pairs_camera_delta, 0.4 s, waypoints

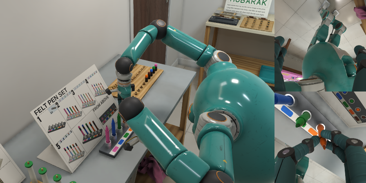R -59 84 1241, -2 81 59, -33 -56 76, 2, tips 0 -9 144, 12 9 146, -12 12 146. L 75 208 901, 39 67 63, -36 -51 78, 126, tips 0 75 145, 12 -74 147, -12 -74 147. Base. Camera 888, 0 -83 -56

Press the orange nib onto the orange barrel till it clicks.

R: position x=+0 y=+1 z=+1 rotation rx=-0.2 ry=-0.3 rz=+0.4 grip=+8 thumb thumb_x=+0 thumb_y=-5 thumb_z=+0 index index_x=+0 index_y=+5 index_z=+0 middle middle_x=+0 middle_y=+5 middle_z=+0 | L: position x=+0 y=+0 z=+0 | base forward=+0 left=+0 turn_left=+0.0
